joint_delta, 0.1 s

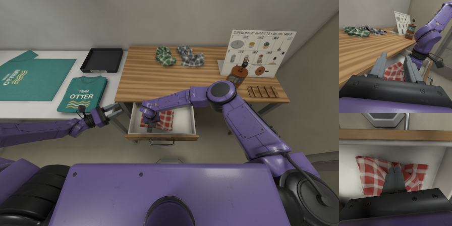R joints 84 -7 60 77 72 71 -125, 402 105 825, -1 0 -100, -19 98 0, 2. L joints 146 69 -21 117 73 -65 30, 420 275 998, 56 -82 -9, -82 -57 0, 42. Torso joints 825. Base. Head 0 62. Camera 114 0 1523, 47 0 -88, 0 -100 0

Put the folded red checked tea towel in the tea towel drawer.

R541521525526518531519498 L500500500501500500499500 B500500500
